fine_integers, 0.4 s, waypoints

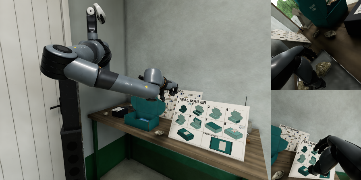R 399 -333 335, 34 40 -85, 89 16 43, 50, tips 17 14 124, 27 80 125, 6 80 124, -13 41 67. L 528 453 59, 10 2 -99, -32 95 -1, 76, tips 17 -2 124, 28 -94 125, 6 -94 125, -13 -40 66. Base. Camera -30 -960 501, 35 92 -18, 93 -36 -1
39865,-33285,33457,18276,23763,8484,4980,1688,1360,12366,2656,7996,12465,560,7984,12434,-1313,4052,6671,52756,45259,5911,-4949,30011,76,7573,1689,-158,12431,2786,-9389,12525,560,-9372,12455,-1313,-4026,6556,0,0,0

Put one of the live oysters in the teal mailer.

39868,-33289,33448,18277,23767,8485,4980,1734,1377,12362,2642,7951,12464,560,7998,12438,-1319,4051,6681,52556,44973,2487,-4283,30087,169,6681,1701,-1031,12398,2773,-8831,12481,560,-8620,12455,-1313,-4025,6467,3,-1,-2
